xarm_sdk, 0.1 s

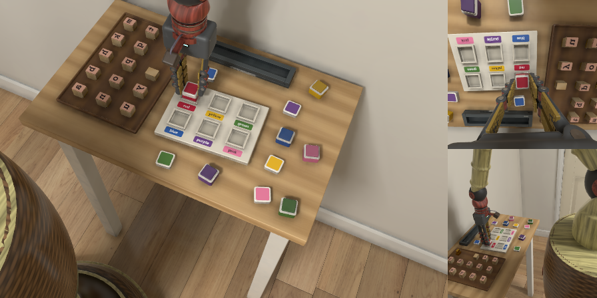R 549 -190 54, 0 0 -100, -2 100 0, 32. Base. Camera -11 -442 849, 48 14 -87, 35 -94 4
arm.set_servo_cartesian([549.4, -189.9, 53.8, 179.9, -0.1, -179.0])
arm.set_gripper_position(205)
base.move(0.0, 0.0, 0.0)

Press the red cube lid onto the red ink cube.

arm.set_servo_cartesian([549.9, -190.0, 52.7, 179.9, -0.1, -179.0])
arm.set_gripper_position(283)
base.move(0.1, -0.2, 0.0)
